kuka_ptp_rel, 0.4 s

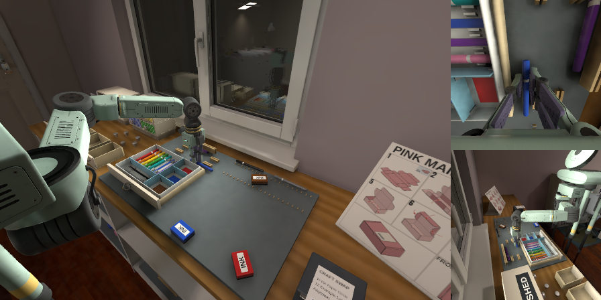R joints -67 102 97 99 80 81 -120, 721 161 34, 1 0 -100, 100 -2 1, 13. Torso joints 584. Base. Camera 207 -396 563, 67 51 -54, 61 -79 0

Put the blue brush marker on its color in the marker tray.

PTP_REL {A1 -0.16, A2 0.91, A3 -0.96, A4 -0.11, A5 -1.05, A6 0.81, A7 0.21}
GRIP(8.9)
